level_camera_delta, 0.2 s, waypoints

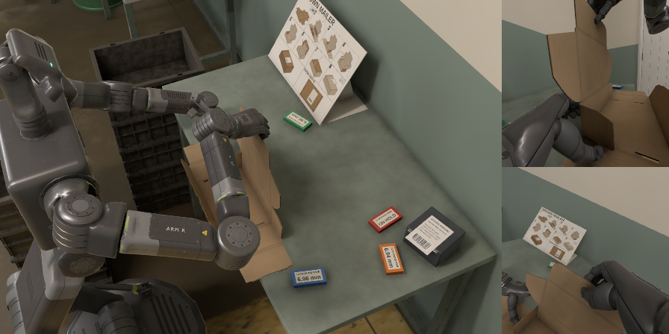R -39 1140 1113, 4 94 35, 83 -22 51, 0, tips 16 54 120, 21 67 124, 4 64 124, -12 62 121, -27 67 109. L -86 1382 1217, 11 69 -72, -83 45 31, 72, tips 20 -4 125, 20 -91 125, 4 -90 125, -12 -91 122, -27 -91 108. Base. Camera 1415, -2 76 65, 100 3 0

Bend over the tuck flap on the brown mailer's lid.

R505509501499500499500t498511494i500486495m500495499r500501500l500501500 L498513497501501496504t470505495i503503501m500500500r500500500l499499499 B500500500
